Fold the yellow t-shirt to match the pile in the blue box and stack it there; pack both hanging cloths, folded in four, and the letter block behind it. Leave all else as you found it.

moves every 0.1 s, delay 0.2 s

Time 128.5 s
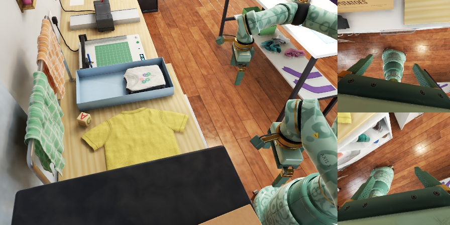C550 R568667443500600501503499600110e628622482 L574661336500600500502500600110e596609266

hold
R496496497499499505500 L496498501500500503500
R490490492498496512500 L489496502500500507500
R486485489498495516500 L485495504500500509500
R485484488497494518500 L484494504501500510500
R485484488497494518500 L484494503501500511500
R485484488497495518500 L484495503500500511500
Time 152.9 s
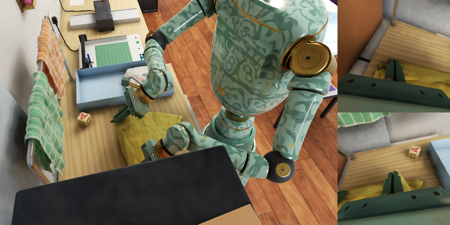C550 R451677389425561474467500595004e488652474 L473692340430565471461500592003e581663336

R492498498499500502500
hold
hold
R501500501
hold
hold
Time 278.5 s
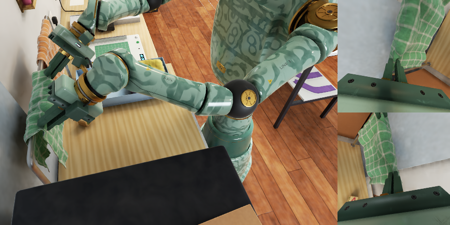C550 R418615378438549439447416486002e484606475 L430617335420555474553584514008e543608351

hold
hold
hold
hold
hold
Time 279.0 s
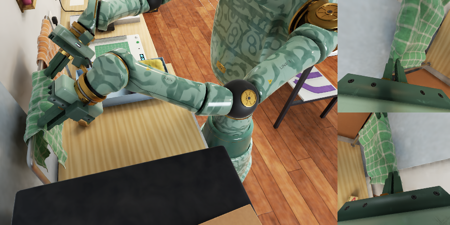C550 R418615378438549439447416486002e484606475 L430617335420555474553584514008e543608351

R505495501501500499500 L504495501
R508490502501501498500 L508490502501501498500
R510488502501501498500 L510488502501501497500
R510488502501501498500 L510488502501501497500
R510489503502501497500 L510489503502501498500
R510489503 L510489503502501498500
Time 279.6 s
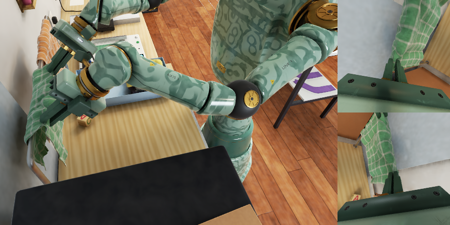C550 R422611379439552440445418486002e483605475 L433612336422557476556582514008e544607350

R510489502501501498500 L510489503501501497500
R510489503501501497500 L510488503501501497500
R511489503502501497500 L511488503501501498500
R511488503502501498500 L511489503501501498500
R511488503501501498500 L511489503501501497500
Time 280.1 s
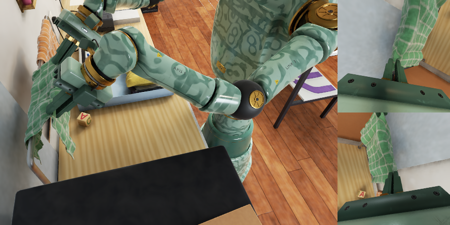C550 R427605380441556443440421484002e483602475 L439606337424561479559579516008e545605347

R511489503501501497500 L510489503502501497500
R511489504502501497500 L511488504502501497500
R512487504502501497500 L512487504502501498500
R512486504 L512486505502501498500
R512485505502500497500 L512486505502501497500
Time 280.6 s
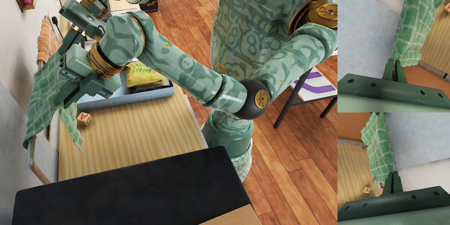C550 R433599382442561446436425483002e483599474 L445600339427565482563576517008e546602345

R512485506502501497500 L512485506501501497500
R513485506502501497500 L513485506501501497500
R513486507502501497500 L513486507502502497500
R512486507501501497500 L513487507502502497500
R511489507501501497500 L512489507502501497500
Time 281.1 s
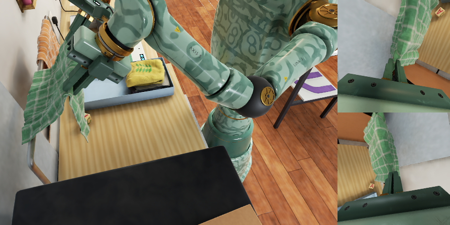C550 R440591385445565448433428482002e482594473 L451592342430570486567572518008e547598344

R511491507502501497500 L511491508502501497500
R511493508502501497500e498491504 L510493508502501497500
R510496508502500497500e498494503 L510495507502501497500
R509498508502501497500e499498503 L510498507502501497500
R508500508502501497500 L509500508502502497500
